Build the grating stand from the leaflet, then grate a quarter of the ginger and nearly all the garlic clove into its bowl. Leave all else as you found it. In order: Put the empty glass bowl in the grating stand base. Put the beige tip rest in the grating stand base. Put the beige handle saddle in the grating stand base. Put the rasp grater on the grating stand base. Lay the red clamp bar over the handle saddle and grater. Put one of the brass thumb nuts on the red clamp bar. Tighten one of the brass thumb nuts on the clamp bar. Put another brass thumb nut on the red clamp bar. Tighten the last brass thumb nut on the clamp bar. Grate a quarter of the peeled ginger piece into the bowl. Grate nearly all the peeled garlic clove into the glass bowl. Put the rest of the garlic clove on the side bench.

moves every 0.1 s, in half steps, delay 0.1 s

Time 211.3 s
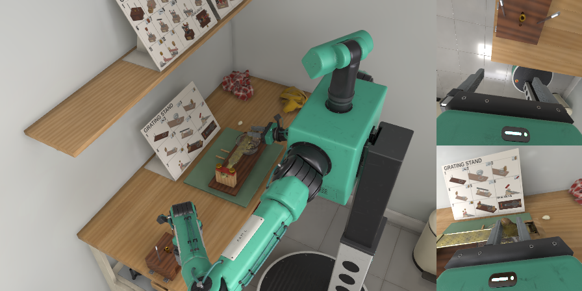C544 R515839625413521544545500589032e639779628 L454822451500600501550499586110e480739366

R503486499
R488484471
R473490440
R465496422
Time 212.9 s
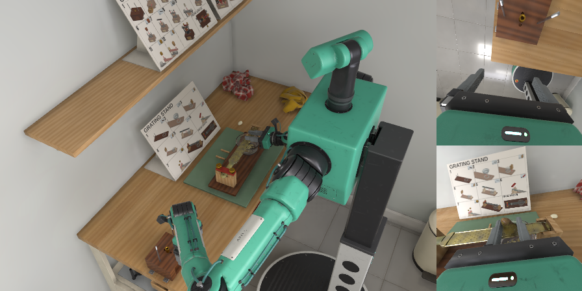C544 R512839618413521544545500589032e637784625 L454822451500600501550499586110e480739366

R520506531
R520506531e506478514
R518504530
R510492519
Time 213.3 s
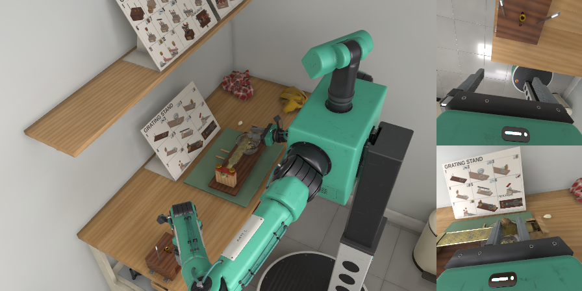C544 R515840623413522545546500589032e639781627 L454822451500600501550499586110e480739366

R504482500
R488482468
R471490439
R462498423
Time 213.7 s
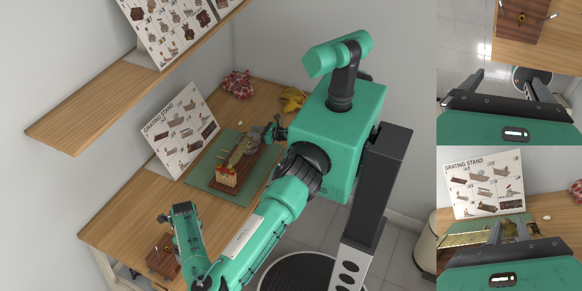C544 R514837621413522544546500589032e639779628 L454822452500600501550499586110e480739366

R462504427e465552472
R477512454e472536480
R494516486
R509512509
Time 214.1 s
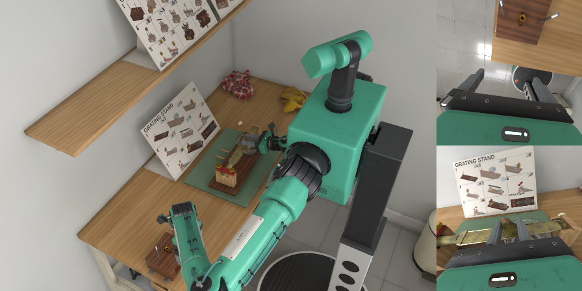C544 R508839609413522545546500589032e633789623 L454822451500600501550499586110e480739366

R514504521
R517502527
R516502529
R517502527
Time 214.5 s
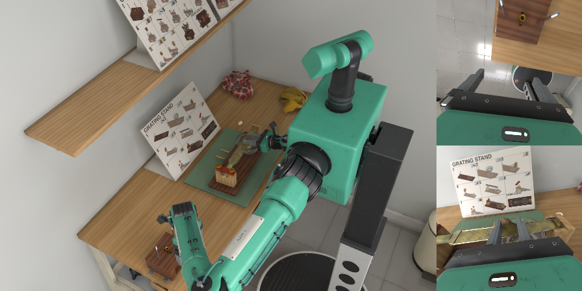C544 R510840613413522544546500589032e634788623 L454822451500600501550499586110e480739366

R516502529
R517502527
R517502527
R517502527
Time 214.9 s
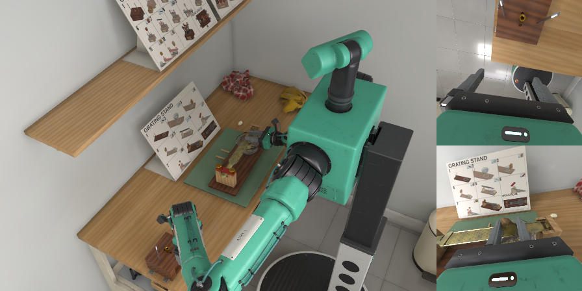C544 R513840618413522544546500589032e637784625 L454822451500600501550499586110e480739366

R517502527
R515502526
R515500526
R511490517e502482513
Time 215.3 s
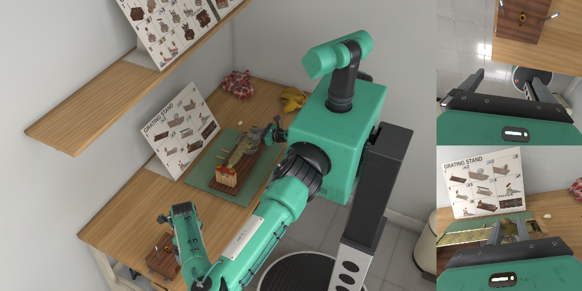C544 R515840624413522544546500589032e639781627 L454822451500600501550499586110e480739366

R504482502
R485482469
R470490438
R460496422
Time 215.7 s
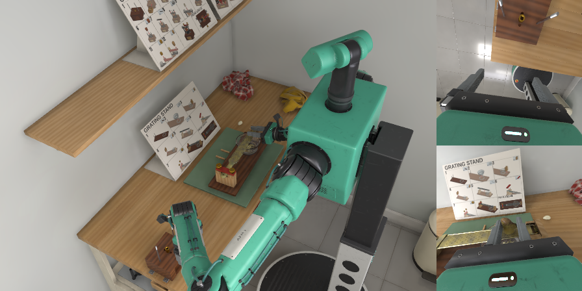C544 R514837621413522544546500589032e639779628 L454822452500600501550499586110e480739366

R465502426e465550472
R477512454e472534480
R494518486
R508514511
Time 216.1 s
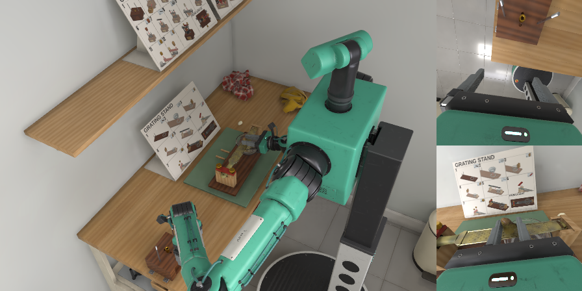C544 R507839609413522545546500589032e633789623 L454822451500600501550499586110e480739366

R514504521
R517502527
R517502527
R517502527
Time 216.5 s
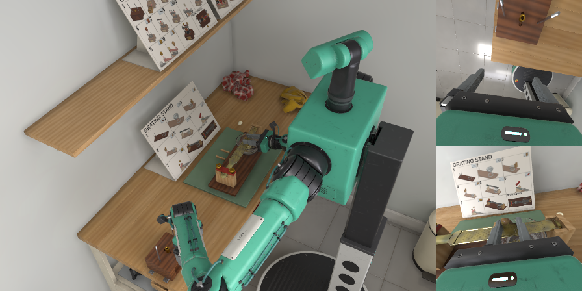C544 R509840612413521544545500589032e634788623 L454822451500600501550499586110e480739366

R516502529
R518502530
R517502527
R518502526
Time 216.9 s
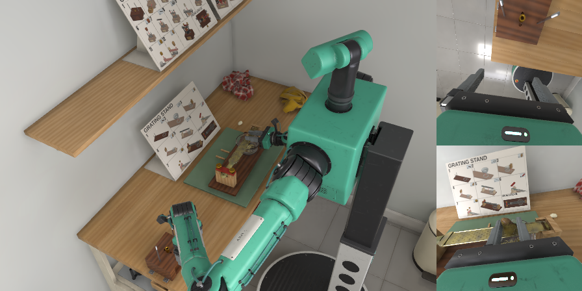C544 R512840619413522544546500589032e637784625 L454822451500600501550499586110e480739366

R517502527
R516502529
R515502526
R509502516
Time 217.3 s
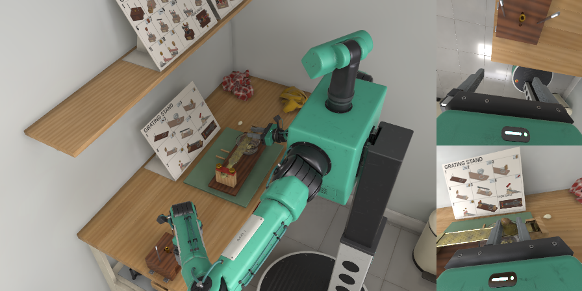C544 R515840623413521544545500589032e639781627 L454822451500600501550499586110e480739366

hold
R504502502
Re495496504
hold
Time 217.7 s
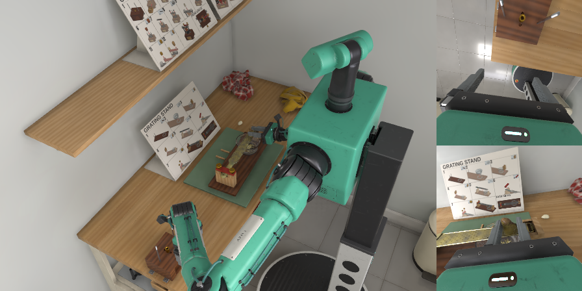C544 R516840625413522545546500589032e640780627 L454822451500600501550499586110e480739366

hold
R504494502
R500488496
R484486466
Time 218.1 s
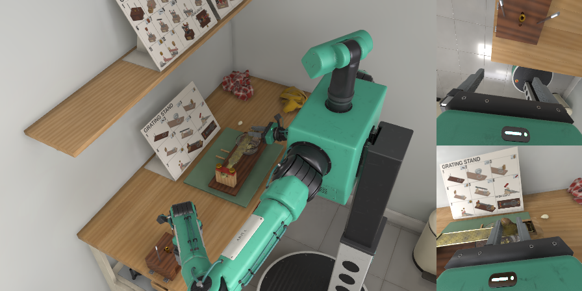C544 R516839626413522545546500589032e639779628 L454822451500600501550499586110e480739366

R469492436
R461498420
R463502426e464550474
R477508454
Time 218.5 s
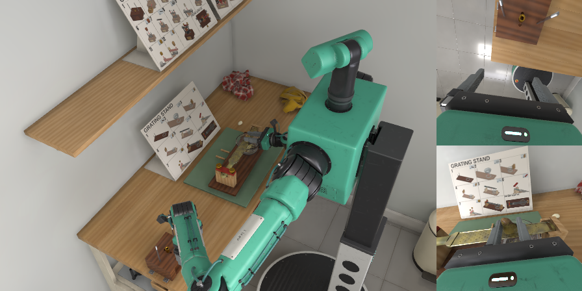C544 R511838615413522545546500589032e636786624 L454822451500600501550499586110e480739366

R494514486
R509510509
R515506522
R517506527
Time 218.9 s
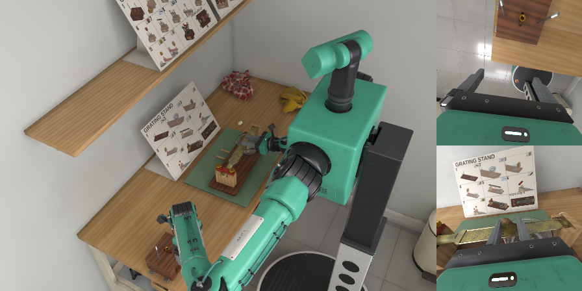C544 R508840610413521544545500589032e633790622 L454822451500600501550499586110e480739366

R518506530
R518506530
R519506533
R520506531
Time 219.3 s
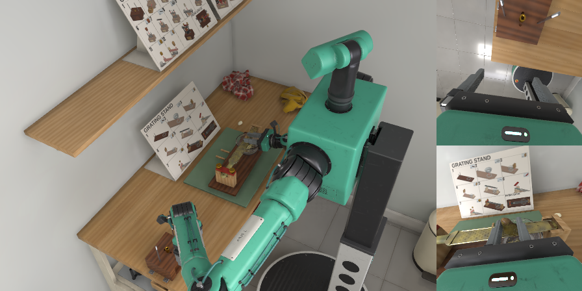C544 R511840615413521544545500589032e635787624 L454822451500600501550499586110e480739366

R518506530
R519504528
R520504531
R518504530
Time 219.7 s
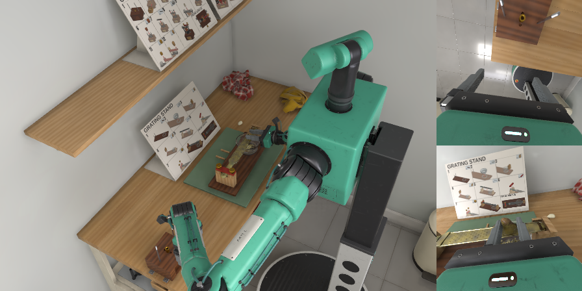C544 R514840620413521544545500589032e638783626 L454822451500600501550499586110e480739366

R517504527e504480514
R513496518
R504488505
R487486470
